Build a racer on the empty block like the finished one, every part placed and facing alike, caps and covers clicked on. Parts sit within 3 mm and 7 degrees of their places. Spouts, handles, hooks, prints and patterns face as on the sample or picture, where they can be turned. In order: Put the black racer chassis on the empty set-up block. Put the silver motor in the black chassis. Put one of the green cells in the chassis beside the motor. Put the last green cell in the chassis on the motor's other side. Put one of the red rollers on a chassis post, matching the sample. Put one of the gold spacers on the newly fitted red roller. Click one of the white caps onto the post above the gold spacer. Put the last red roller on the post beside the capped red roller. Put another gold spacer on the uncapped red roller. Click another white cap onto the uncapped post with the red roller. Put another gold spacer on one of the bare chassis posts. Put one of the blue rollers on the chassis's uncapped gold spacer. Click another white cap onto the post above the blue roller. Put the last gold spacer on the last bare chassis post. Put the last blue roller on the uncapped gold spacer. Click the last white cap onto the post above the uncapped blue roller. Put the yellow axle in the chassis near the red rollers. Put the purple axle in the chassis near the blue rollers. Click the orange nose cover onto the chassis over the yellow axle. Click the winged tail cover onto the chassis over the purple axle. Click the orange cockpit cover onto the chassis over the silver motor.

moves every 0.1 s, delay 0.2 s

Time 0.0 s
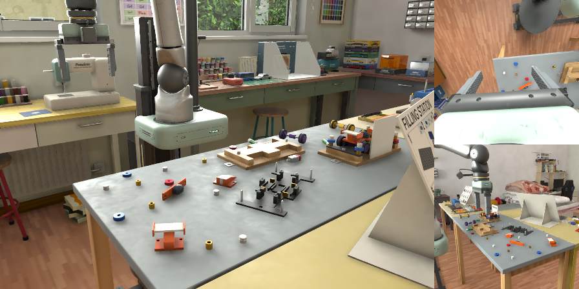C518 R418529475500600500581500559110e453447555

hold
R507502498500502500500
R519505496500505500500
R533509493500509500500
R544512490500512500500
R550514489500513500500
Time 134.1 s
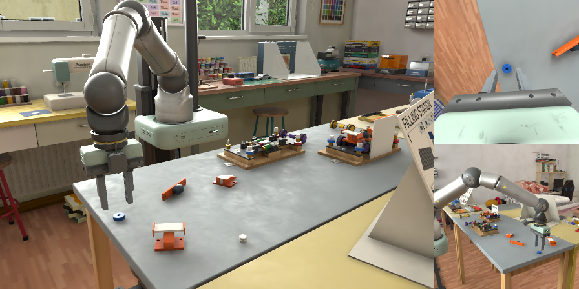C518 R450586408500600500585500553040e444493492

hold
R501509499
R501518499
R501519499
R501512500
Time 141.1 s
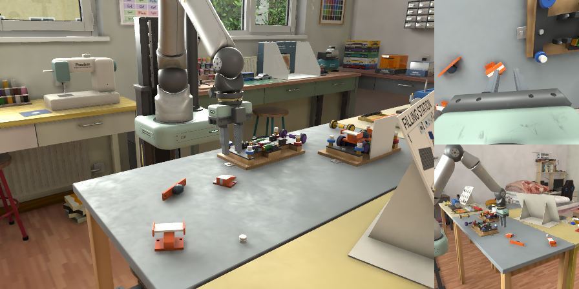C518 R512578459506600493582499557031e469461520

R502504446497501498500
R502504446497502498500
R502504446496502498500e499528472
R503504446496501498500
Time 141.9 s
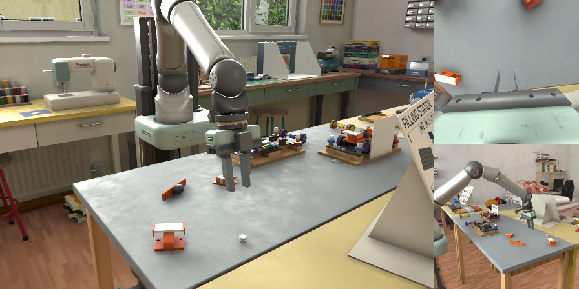C518 R514581414510598484585500553031e470482498

R503507449497501498500
R501507460497501499500
R501508473497501499500
R502504486
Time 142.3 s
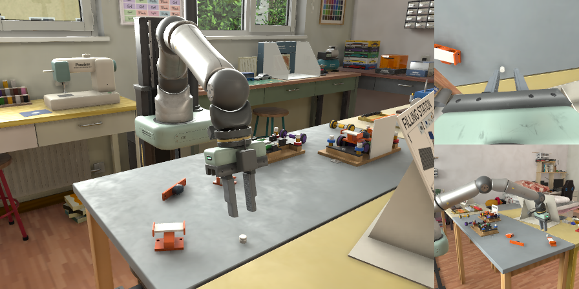C518 R515584390513597480586500551031e475507485

hold
R500500499
hold
hold
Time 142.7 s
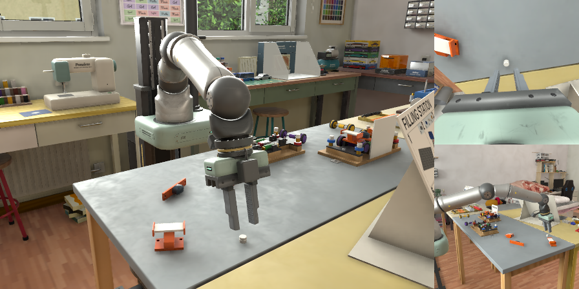C518 R515585387513597478586500551031e476512483

hold
R500510500
R500519500
R500520500
R500513500
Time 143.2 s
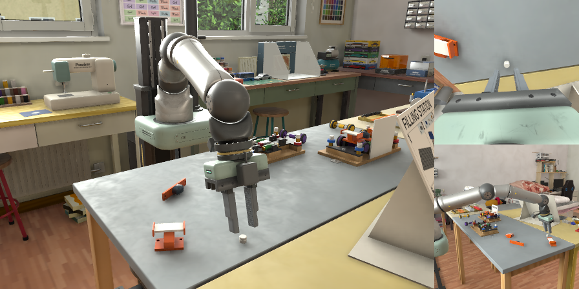C518 R515588387513597478586500551031e476513483

R500507500
hold
hold
R500500500500500500469
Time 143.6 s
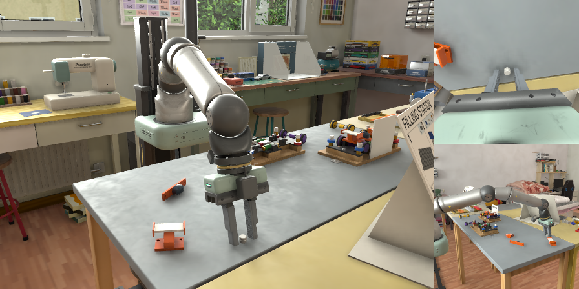C518 R515593387513597478586500551031e476516482

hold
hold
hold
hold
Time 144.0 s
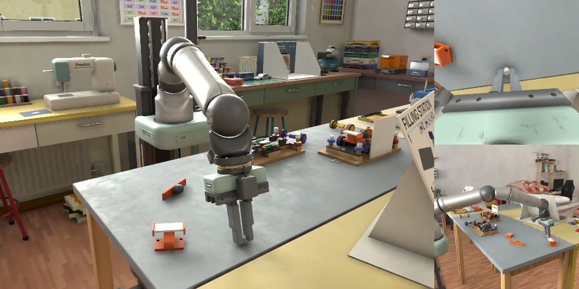C518 R515593387513597478586500551013e476516482

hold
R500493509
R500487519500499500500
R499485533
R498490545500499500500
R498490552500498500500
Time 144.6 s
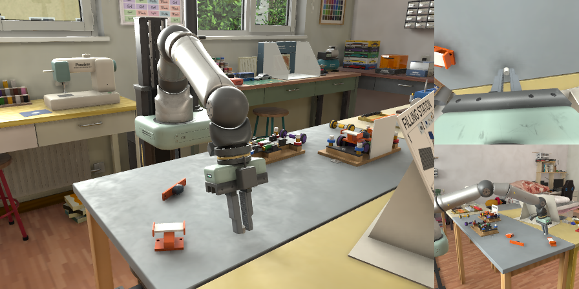C518 R515589392513597478586500552013e475508484

R498492554e488454527
R498493554501499500500
R498493554501498500500
R498493553
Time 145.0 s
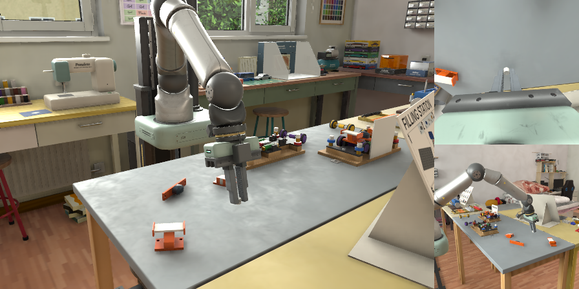C518 R514585418514596477585500553013e469481499

R499493553501498500500
R499493553
R498493553501499500500
R499493553501498500500
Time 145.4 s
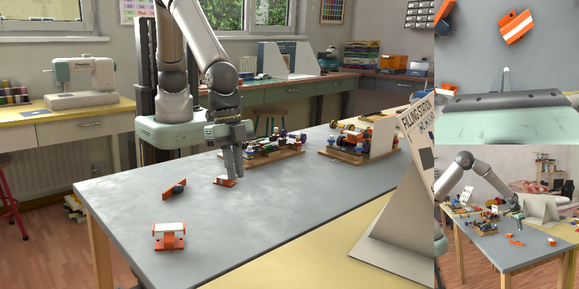C518 R513582441515596477583500555013e467467513

R499493553
R499493552501498501500
R498493552
R498493552501499500500
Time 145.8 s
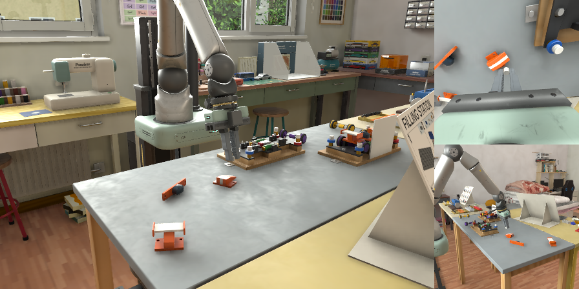C518 R512579461515596478582500557013e467459524

R499493552500499500500
R499494552500498500500
R498496550
R498501538501499500500
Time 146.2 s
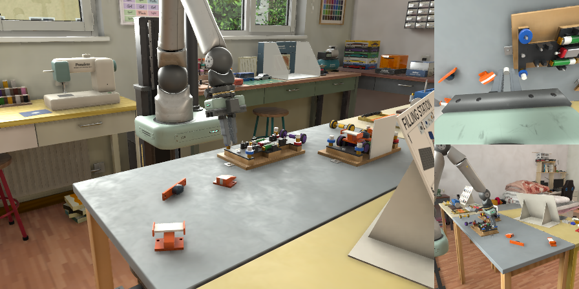C518 R512575487515596478581501559013e467449546

R500504526501499500500
R501504513
R500501504
hold
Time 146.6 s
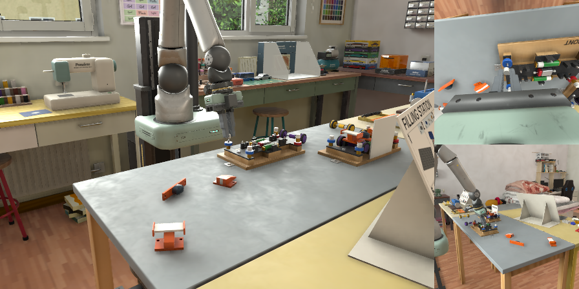C518 R511576499516597479580500560013e467447553

R500500500
hold
R500502500
R500504499
R500505500
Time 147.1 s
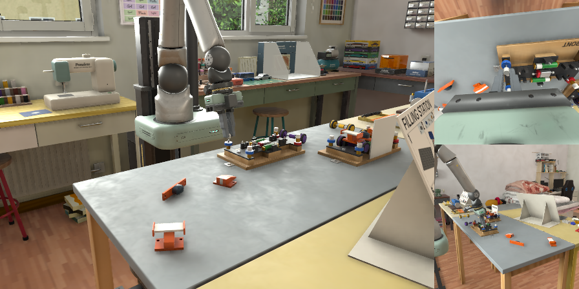C518 R511576500516597479580500560013e467447553

R500505500
R500505500
R500505500
R500503500
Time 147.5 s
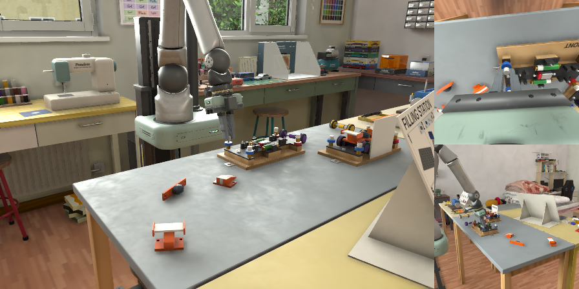C518 R511579500516597479580500560013e468448551

hold
hold
R500501500500500500511
hold
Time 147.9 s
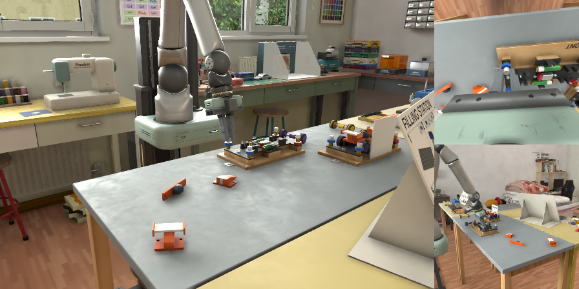C518 R511579500516597479580500560013e468448550

hold
hold
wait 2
R500494500502500501500
R500489500504500503500
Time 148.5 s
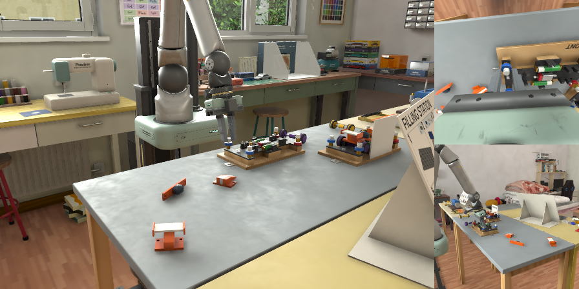C518 R511580500516597479580500560024e468448550

R499492501508500506500
R498497502512499509500
R498499502512500509500
R499500502510500508500
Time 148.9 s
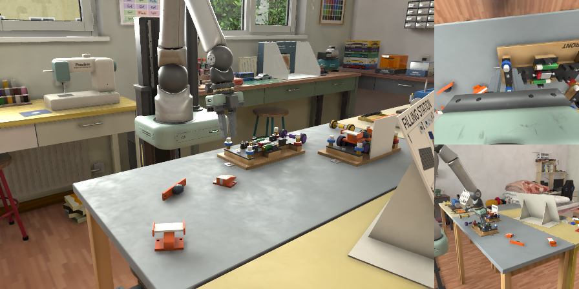C518 R511576500509599488580500560024e468448549

R499500501
R500500500502500501500
hold
R500501499500500500476
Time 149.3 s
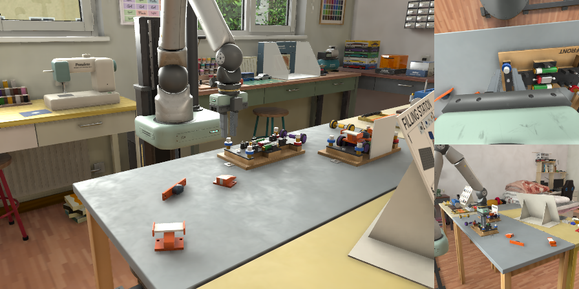C518 R510576501500600500580500560024e469450544

hold
R500500500
hold
hold
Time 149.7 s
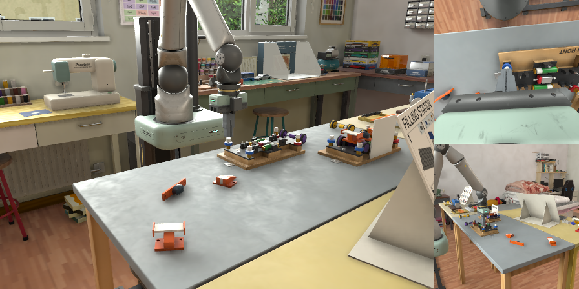C518 R510576501500600500580500560000e469450544

R500503500e498501495
R500506500
R500509500
R500509501
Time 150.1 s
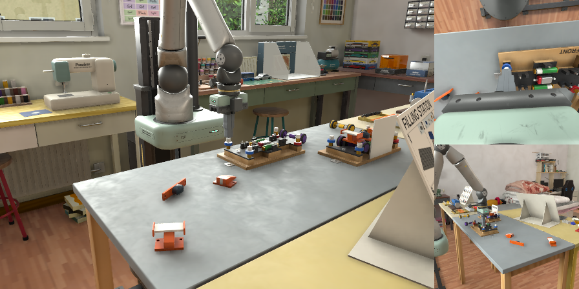C518 R510578501500600500580500560000e468450542

R500513500
R500516500
R500517500
hold
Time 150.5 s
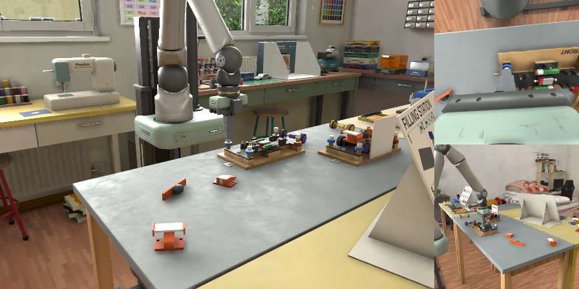C518 R510578501500600499580500560000e469450542

hold
R500507500
R502498502
R512491509
R525487517
R535490524
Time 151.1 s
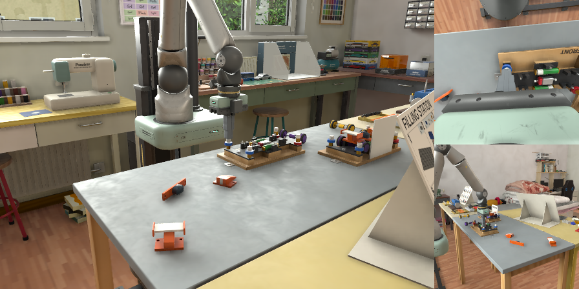C518 R511578501500600500580500560000e469450543

R542496529500501500510
R544500531500501500509
R543501530500500500506
R544501530
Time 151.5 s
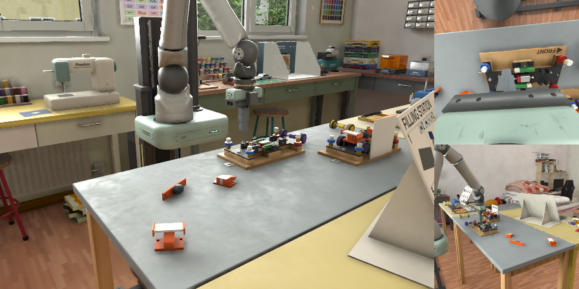C518 R525574511500600500580500560009e473450546

R544502531500500500508
R544502531e523509492
R544501531500500499508
R543501530
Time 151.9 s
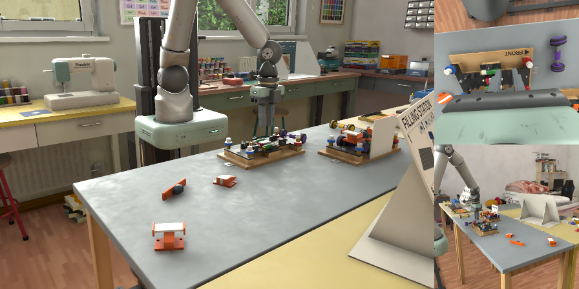C518 R546574526499600499580501560023e485453543

R544502530
R544502530
R544501531501501500500
R543501530
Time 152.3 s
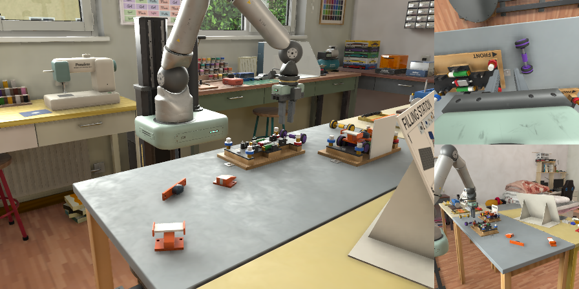C518 R566575540500600499580500560031e498459543

R543502530
R544502531
R544501531
R543502530e532522509
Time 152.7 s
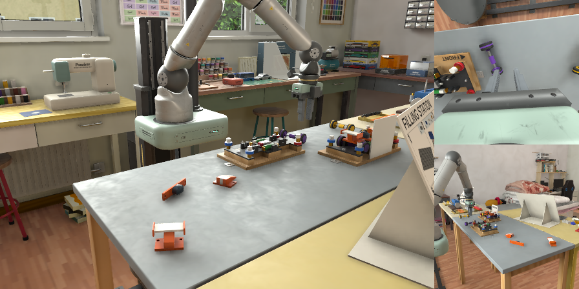C518 R585575553499600500581500559031e513466545

R543502530e532524510
R544502530e532526514
R544502530500501499500e532529517
R543503530e531531519
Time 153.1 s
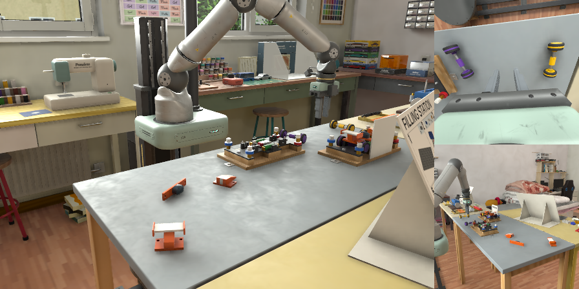C518 R604576567499600500581500559031e528477551

R540505529e530533521
R532508523e524529518
R521509514e516522513
R510505506e508511506
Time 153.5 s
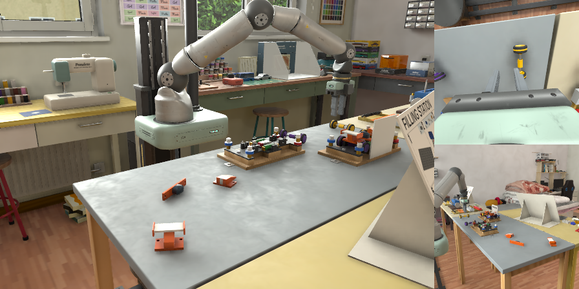C518 R622578580499600500581500558031e540491559

hold
hold
hold
hold
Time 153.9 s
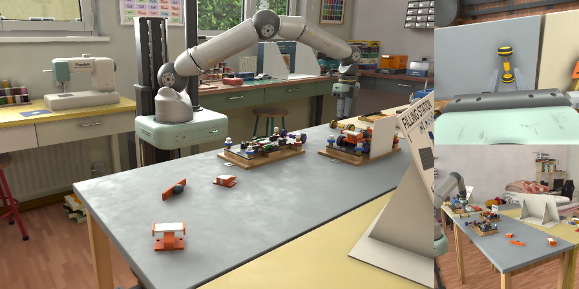C518 R626580582500600500581500558031e542494561

R500509500
R500517499
R500522499
R500522500
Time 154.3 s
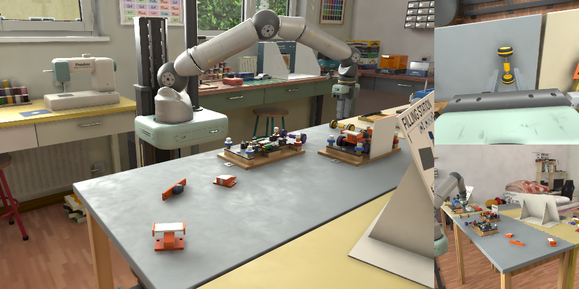C518 R626582582500600500581500558031e542494561

R500518501
R500511500
R499505500
R500502500
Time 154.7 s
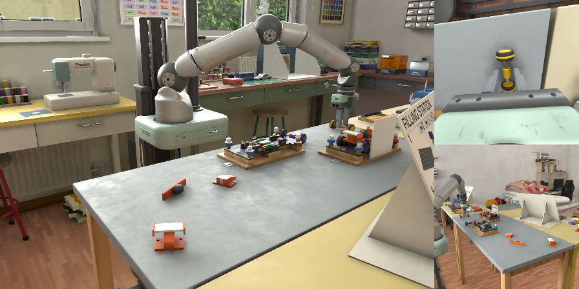C518 R626591582500600500581500558031e544498561

R500500500
R500500500500500500469
hold
hold
hold
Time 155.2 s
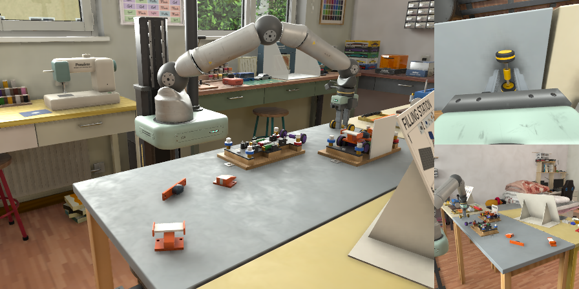C518 R626591582500600500581500558017e544498561

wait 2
R494493495
R486486488
R476482478
R467483471
